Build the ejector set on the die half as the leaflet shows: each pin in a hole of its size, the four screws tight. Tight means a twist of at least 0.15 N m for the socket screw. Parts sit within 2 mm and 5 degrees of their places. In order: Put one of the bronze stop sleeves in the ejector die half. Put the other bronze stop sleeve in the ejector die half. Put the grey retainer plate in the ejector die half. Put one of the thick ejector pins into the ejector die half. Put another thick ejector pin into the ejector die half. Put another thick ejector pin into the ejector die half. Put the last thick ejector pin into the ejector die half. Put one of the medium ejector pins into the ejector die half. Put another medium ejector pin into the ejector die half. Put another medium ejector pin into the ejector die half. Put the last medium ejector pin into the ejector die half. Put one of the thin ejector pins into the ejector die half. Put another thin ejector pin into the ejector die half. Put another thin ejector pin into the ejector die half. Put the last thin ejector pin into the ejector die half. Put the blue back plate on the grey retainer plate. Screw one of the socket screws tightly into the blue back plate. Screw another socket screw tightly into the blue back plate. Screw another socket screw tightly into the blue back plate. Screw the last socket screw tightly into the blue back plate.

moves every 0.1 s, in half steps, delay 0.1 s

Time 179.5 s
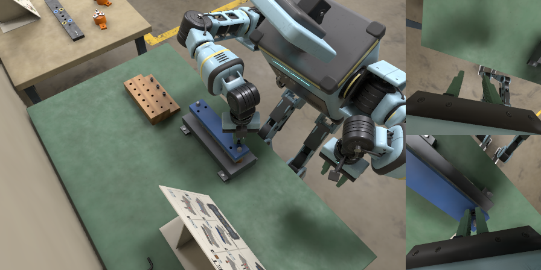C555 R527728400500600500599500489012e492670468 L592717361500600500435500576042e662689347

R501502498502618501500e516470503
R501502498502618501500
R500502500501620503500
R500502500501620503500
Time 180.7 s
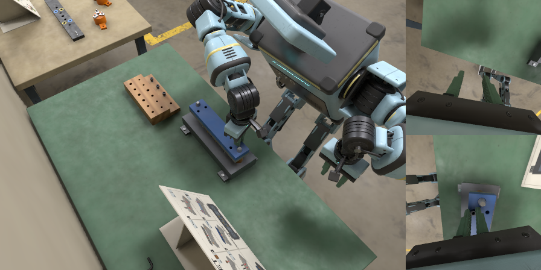C555 R527728399500600500440500420012e502655470 L592717361500600500435500576042e662689347

R500500500500454500510
R499500502500406500506
R499500502500390500500
R501502498500390500500
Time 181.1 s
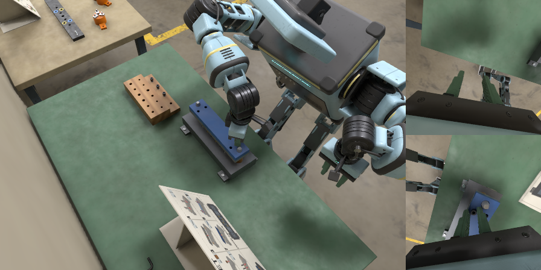C555 R527728400500600500481500402018e499658470 L592717361500600500435500576042e662689347

R499500497500390500500
R498500499500390500500e485526495
R500500500500390500500
R500500500498392499500
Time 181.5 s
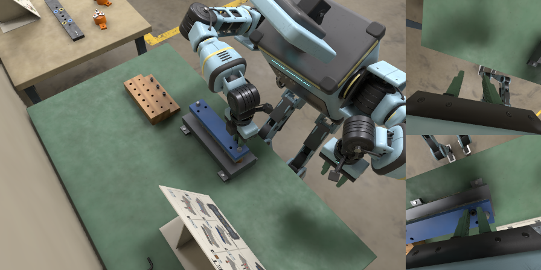C555 R527728399500600501560501420018e495665469 L592717361500600500435500576042e662689347

R500502500498390499500
R500500500500390500500e490520498
R500500500500392500500
R500500500500392500500
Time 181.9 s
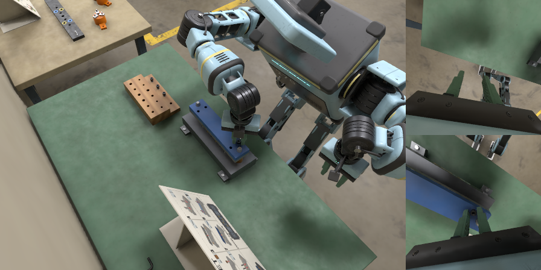C555 R527728399499600500599501490018e492670468 L592717361500600500435500576042e662689347

R500502500500390500500
R500500500501390498500
R500500500501390498500e494518499
R500500500500390500500
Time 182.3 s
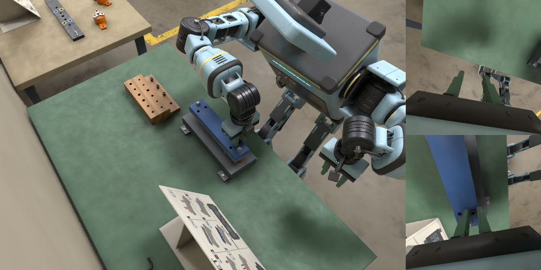C555 R527728399500600501574500567018e490676467 L592717361500600500435500576042e662689347

R500500500500390500500
R501500498500390500500
R498500499500392500500e496514498
R500500500500392500500
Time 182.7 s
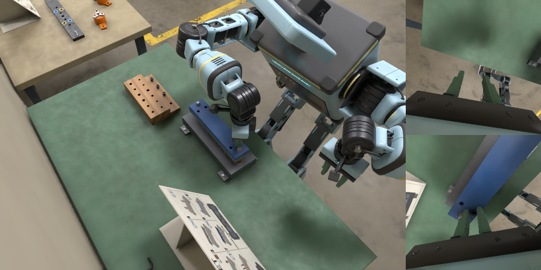C555 R527728399500600500500500600018e489680466 L592717361500600500435500576042e662689347

R500500500500390500500
R500500500501388498500
R500500500501390498500
R500502500500392500500e498510499
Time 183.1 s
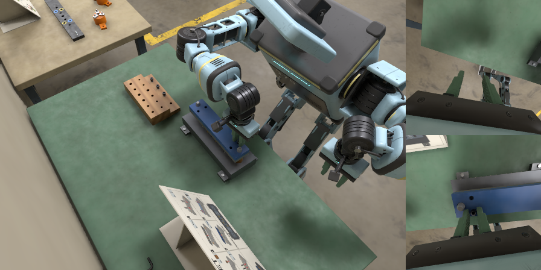C555 R527728399500600500426500567018e489683466 L592717361500600500435500576042e662689347

R500502500500390500500
R500500500500398500500
R500500500500436500500
R500500500500478500482
